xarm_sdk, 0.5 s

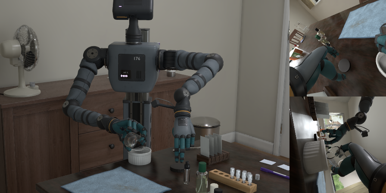R 563 82 84, 87 29 -41, -2 83 55, 41, tips 16 17 124, 25 72 125, 7 75 125, -10 44 56, -22 42 51. L 578 242 57, 0 0 -100, -99 -11 0, 74, tips 15 -2 124, 24 -92 125, 7 -91 125, -10 -40 66, -22 -39 60. Camera 2169 300 641, -97 -11 -23, -12 99 1
right.set_servo_cartesian([563.3, 81.8, 83.8, 126.4, 46.8, 136.9])
right.set_gripper_position(365)
right.move_thumb(16.1, 17.3, 123.8)
right.move_index(24.5, 72.0, 125.2)
right.move_middle(6.8, 75.0, 125.1)
right.move_ring(-9.9, 44.3, 56.3)
right.move_little(-22.0, 41.7, 50.6)
left.set_servo_cartesian([578.1, 241.5, 57.0, -179.9, 0.0, -83.7])
left.set_gripper_position(655)
left.move_thumb(15.1, -2.3, 124.4)
left.move_index(23.8, -91.5, 125.1)
left.move_middle(6.8, -91.1, 125.3)
left.move_ring(-9.9, -40.5, 66.3)
left.move_little(-21.5, -39.3, 59.7)

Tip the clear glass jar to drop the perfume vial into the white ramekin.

right.set_servo_cartesian([556.2, 78.6, 75.0, 160.4, 63.9, 147.1])
right.set_gripper_position(231)
right.move_thumb(12.7, 52.4, 112.8)
right.move_index(22.6, 57.6, 121.6)
right.move_middle(5.5, 59.0, 118.2)
right.move_ring(-10.4, 42.6, 56.0)
right.move_little(-21.4, 41.3, 51.0)
left.set_servo_cartesian([578.2, 241.4, 56.9, -180.0, 0.1, -83.7])
left.set_gripper_position(657)
left.move_thumb(14.9, -1.7, 124.2)
left.move_index(23.7, -91.7, 125.1)
left.move_middle(6.7, -91.3, 125.3)
left.move_ring(-9.9, -40.6, 66.4)
left.move_little(-21.1, -39.4, 59.1)
